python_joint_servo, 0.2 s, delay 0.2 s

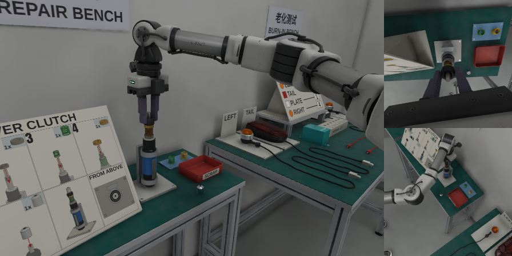R joints 20 98 -87 68 -84 96 22, 850 159 979, 1 1 -100, 46 -89 -1, 31. Torso joints 627. Camera 155 354 1204, 85 -41 -33, -42 -91 4
arm.servo_j([0.351, 1.713, -1.511, 1.193, -1.459, 1.668, 0.379])
arm.gripper.move(0.031)
torso.move(0.627)

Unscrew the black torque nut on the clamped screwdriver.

arm.servo_j([0.348, 1.706, -1.498, 1.194, -1.479, 1.687, -0.551])
arm.gripper.move(0.001)
